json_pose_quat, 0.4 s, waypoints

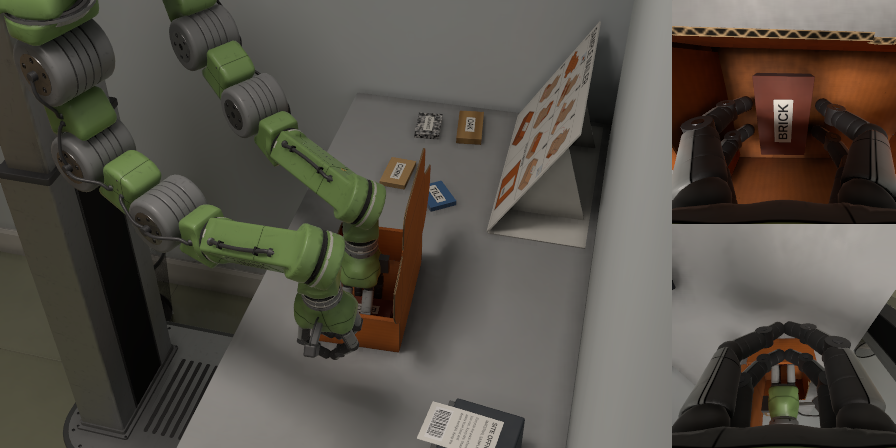R 524 -312 134, -2 26 -97, -100 -6 0, 0, tips 18 -6 145, 18 7 146, -18 7 146, -18 -6 146. L 518 -120 18, 0 0 -100, -6 100 0, 69, tips 18 42 146, 18 -43 147, -18 -44 147, -18 43 147. Base. Camera 867 -1279 1253, -24 72 -65, 96 29 -4
{"right": {"position": [0.524, -0.312, 0.134], "rotation": [0.088, -0.721, 0.681, 0.095], "gripper": 0.000, "thumb": [0.018, -0.006, 0.145], "index": [0.018, 0.007, 0.146], "middle": [-0.018, 0.007, 0.146], "ring": [-0.018, -0.006, 0.146]}, "left": {"position": [0.518, -0.120, 0.018], "rotation": [0.000, 0.028, -1.000, 0.000], "gripper": 0.069, "thumb": [0.018, 0.042, 0.146], "index": [0.018, -0.043, 0.147], "middle": [-0.018, -0.044, 0.147], "ring": [-0.018, 0.043, 0.147]}, "base": [0.000, 0.000, 0.000]}

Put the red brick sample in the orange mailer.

{"right": {"thumb": [0.018, -0.004, 0.144], "index": [0.018, 0.004, 0.144], "middle": [-0.018, 0.004, 0.144], "ring": [-0.018, -0.003, 0.144]}, "left": {"position": [0.518, -0.119, 0.074], "rotation": [0.000, 0.027, -1.000, 0.000], "gripper": 0.070, "thumb": [0.018, 0.044, 0.146], "index": [0.018, -0.045, 0.147], "middle": [-0.018, -0.046, 0.146], "ring": [-0.018, 0.045, 0.147]}}
